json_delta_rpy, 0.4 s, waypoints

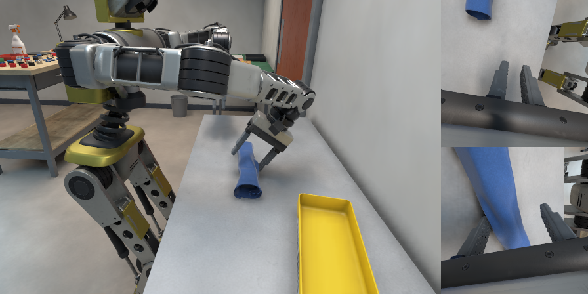R 414 -112 900, -54 -5 -84, -84 -8 54, 75. L 297 101 980, 4 -37 -93, -100 -10 0, 20. Base. Camera 440 -784 1241, -14 90 -42, 99 16 2

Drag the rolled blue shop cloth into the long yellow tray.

{"right": {"position": {"x": -14.8, "y": -3.2, "z": -10.1}, "rotation": {"roll": 3.5, "pitch": -32.4, "yaw": -1.2}, "grip": 0.75}, "left": {"position": {"x": -0.6, "y": -0.1, "z": 0.4}, "rotation": {"roll": 0.0, "pitch": -0.1, "yaw": 0.0}}, "base": {"forward": -0.2, "left": 0.0, "turn_left": 0.0}}
